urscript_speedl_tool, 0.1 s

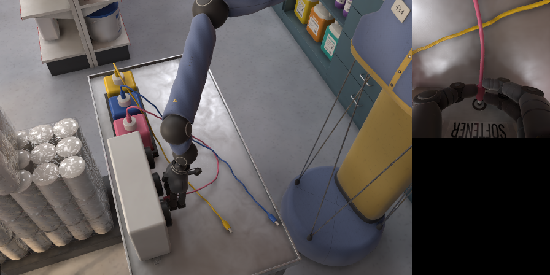R -129 1226 618, -24 97 -9, 32 -1 -95, 7, tips 0 -17 160, 15 11 160, -15 15 162. Camera 1275, 0 81 58, 100 0 0

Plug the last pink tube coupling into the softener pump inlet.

speedl(in_tool([-0.024, -0.001, 0.008, 0.00, 0.00, 0.00]), a=5)
rq_move(255)
set_thumb([0.000, 0.000, 0.000])
set_index([0.000, 0.000, 0.000])
set_middle([0.000, 0.000, 0.000])
